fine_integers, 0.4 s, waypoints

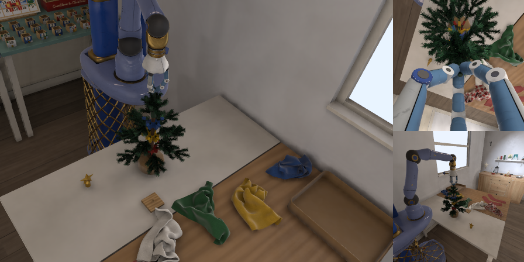R 449 -152 439, 0 0 -100, 100 0 0, 0, tips 0 -6 145, 9 5 145, -7 4 145. Base. Camera 1257 -789 1211, -48 55 -68, 66 74 13
44858,-15194,43856,-22173,-22220,57,41,0,-635,14506,929,460,14533,-690,384,14500,0,0,0

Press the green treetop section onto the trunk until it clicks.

44983,-15318,44099,-22150,-22178,119,2542,0,1559,13017,-2004,-1122,12233,2097,-1170,12127,3,-2,0
